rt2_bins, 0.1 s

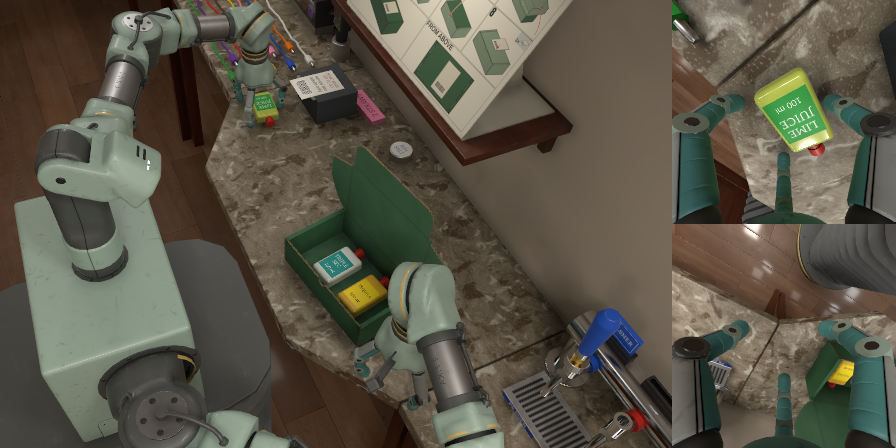R 399 -181 140, 1 0 -100, -1 100 0, 87, tips 0 -52 147, 45 26 147, -44 26 147. L 441 634 19, 0 0 -100, 100 -7 0, 99, tips 0 57 147, 50 -29 147, -50 -29 147. Base. Camera 67 -538 1075, 30 56 -77, 91 -40 7

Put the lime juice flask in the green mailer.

0 128 128 128 128 128 128 98 128 128 128 128 128 128 128 128 128 129 128 128 128 128 128 90 128 127 128 126 128 128 130 129 128 128 128 128
